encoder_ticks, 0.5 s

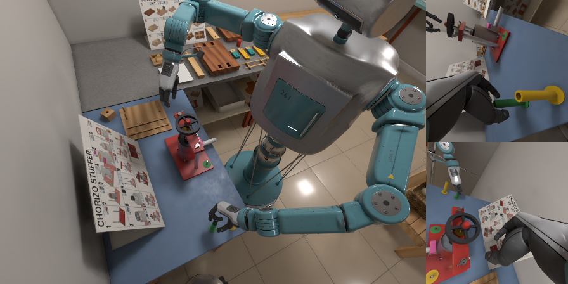R joints 80 81 -67 120 83 -62 15, 448 -327 302, -1 0 -100, 91 42 -1, 19, tips 15 23 125, 15 70 125, 6 44 74. L joints 77 27 -102 70 109 -23 -82, 585 72 80, 50 -5 -86, 12 99 1, 20, tips 15 -23 124, 15 -71 126, 6 -43 74. Torso joints 350. Base. Camera 754 120 840, -45 -33 -83, -70 71 10
2954,2970,1285,3414,2987,1344,2222,19,15,23,125,15,70,125,6,44,74,2926,2350,887,2845,3293,1783,1114,20,15,-23,124,15,-71,126,6,-43,74,350,0,0,2048

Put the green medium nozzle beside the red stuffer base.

2954,2970,1285,3414,2988,1344,2222,18,15,23,125,15,70,125,6,44,74,2924,2349,888,2841,3293,1784,1112,4,15,-32,124,15,-62,126,6,-43,75,350,0,0,2048
